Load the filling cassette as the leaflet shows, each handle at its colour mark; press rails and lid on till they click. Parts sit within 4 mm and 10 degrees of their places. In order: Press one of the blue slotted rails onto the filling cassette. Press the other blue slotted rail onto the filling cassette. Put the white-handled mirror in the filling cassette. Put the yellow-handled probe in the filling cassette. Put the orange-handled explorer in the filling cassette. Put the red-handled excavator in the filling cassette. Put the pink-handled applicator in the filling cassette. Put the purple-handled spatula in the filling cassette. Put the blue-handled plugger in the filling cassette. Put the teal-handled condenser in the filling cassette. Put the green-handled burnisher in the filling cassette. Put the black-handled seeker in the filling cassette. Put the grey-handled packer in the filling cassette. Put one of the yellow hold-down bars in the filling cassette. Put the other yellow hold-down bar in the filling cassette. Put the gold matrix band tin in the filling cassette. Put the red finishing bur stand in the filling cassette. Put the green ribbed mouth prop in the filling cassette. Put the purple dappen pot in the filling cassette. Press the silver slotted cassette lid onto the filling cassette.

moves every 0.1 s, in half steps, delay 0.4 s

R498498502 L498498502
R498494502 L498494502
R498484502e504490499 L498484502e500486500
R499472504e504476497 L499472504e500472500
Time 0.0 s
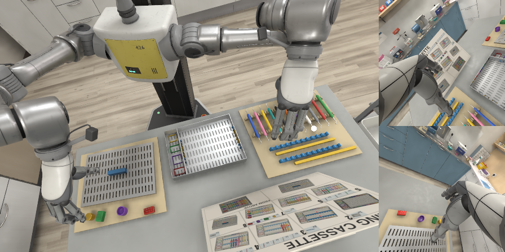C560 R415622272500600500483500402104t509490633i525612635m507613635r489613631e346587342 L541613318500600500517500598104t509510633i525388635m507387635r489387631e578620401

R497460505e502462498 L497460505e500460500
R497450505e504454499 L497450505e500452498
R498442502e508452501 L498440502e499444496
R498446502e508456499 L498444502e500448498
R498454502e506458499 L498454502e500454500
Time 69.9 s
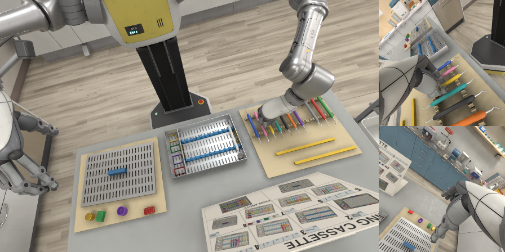C560 R418581283500600500522500403104t509490633i525612635m507613635r489613631e336554343 L551672347509600503597491524000t517460634i517438635m507452577r489457569e585600432

L487458498t500495499m500500497r500499498
L472456491
L450468480499500496500
L424486471501500494500
L407500466503500493500
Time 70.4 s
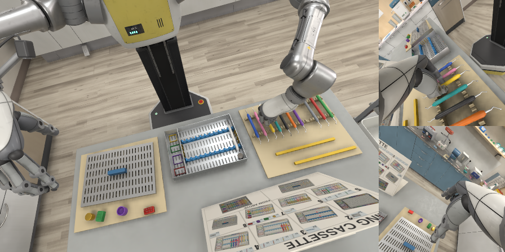C560 R418581283500600500522500403104t509490633i525612635m507613635r489613631e336554343 L550668347509600503597491524000t517460634i517438635m507452573r489456565e586598433

L400504463501500494500e471526428
L402502462501498492500e469520430
L405502466501498492500
L412502471499500494500
L429502476499500496500
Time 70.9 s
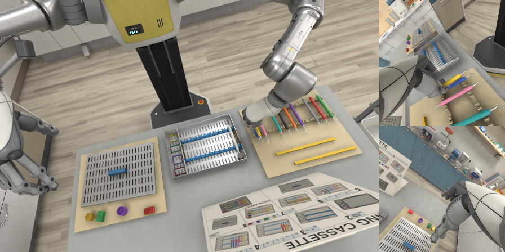C560 R418581282500600500522500403104t509490633i525612635m507613635r489613631e336554343 L531664339514599504596486523000t517460634i517438635m507452571r489456564e582602420

L454502484
L481500493
hold
hold
hold
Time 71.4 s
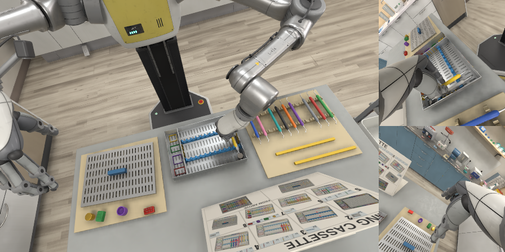C560 R418581282500600500522500403104t509490633i525612635m507613635r489613631e336554343 L512665331519598505595480524000t517460634i517438635m507452571r489456564e574606406

L498498502
L498500502
L500512502
L500526502500502500500t500496499i501504499
L500530502t500499500i500501500
L500524502t500501500i500499500
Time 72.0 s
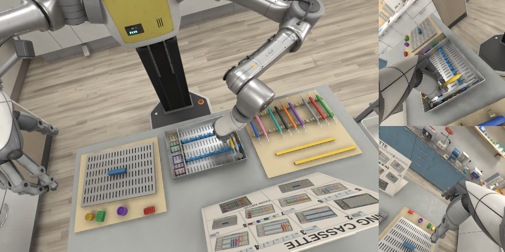C560 R418581282500600500522500403104t509490633i525612635m507613635r489613631e336554343 L511666331519598505595481524000t517460634i517438635m507452571r489456564e574607406

L498514502
Lt500501500i500499500
L496498503t500502500i500499500
L494494501t499504500i499497500
Lt499505500
